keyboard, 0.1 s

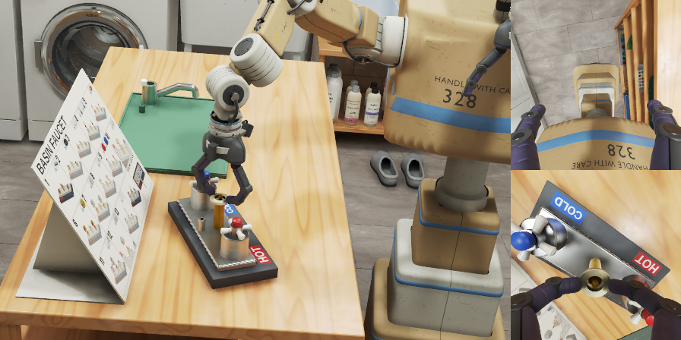R -3 847 1403, 0 100 0, 81 0 -59, 29, tips 0 -24 130, 0 21 130. L 529 624 1489, 0 100 0, -99 0 13, 126, tips 0 75 146, 0 -74 147. Base. Camera 1810, 4 48 87, 100 -8 0

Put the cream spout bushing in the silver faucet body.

R> f2 x15
